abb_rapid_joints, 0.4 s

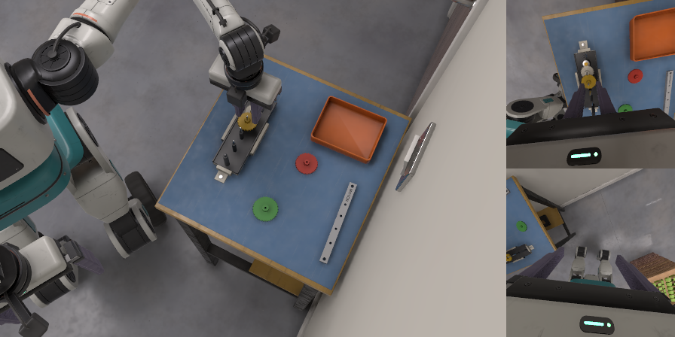R joints 126 1 -89 78 -55 99 -100, 367 62 1100, 0 0 -100, 0 -100 0, 128. L joints 92 124 -84 128 94 -96 -55, 194 509 893, 1 0 -100, 86 51 1, 27. Torso joints 296. Base. Camera 616 292 1950, -28 14 -95, 53 85 -3
T_ROB_R: MoveAbsJ [125.7,1.0,-88.5,78.1,-55.2,98.6,-99.6], vmax, fine, tool0;
T_ROB_R: g_MoveTo 128.0;
T_ROB_L: MoveAbsJ [92.2,123.8,-84.5,127.6,93.5,-96.2,-55.5], vmax, fine, tool0;
T_ROB_L: g_MoveTo 27.2;
Set_torso [296.0];
Set_base [0.0,0.0,0.0];

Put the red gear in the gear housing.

T_ROB_R: MoveAbsJ [125.7,0.9,-88.5,78.0,-55.1,98.7,-99.7], vmax, fine, tool0;
T_ROB_L: MoveAbsJ [90.1,110.3,-86.2,114.0,91.6,-93.4,-55.8], vmax, fine, tool0;
